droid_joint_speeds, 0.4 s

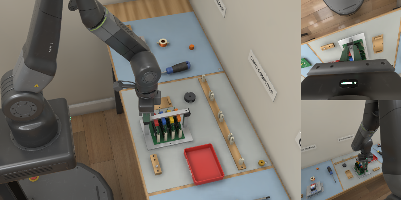R joints -3 33 112 0 36 -164, 424 -48 110, 0 0 -100, 22 97 0, 14. Torso joints 486. Base. Camera 255 -790 1121, 15 62 -77, 97 -24 0

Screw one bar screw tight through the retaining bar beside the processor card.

[0.00, 0.00, 0.00, 0.00, 0.00, -0.08, 1.00, 0.000, 0.000, 0.000, 0.000]
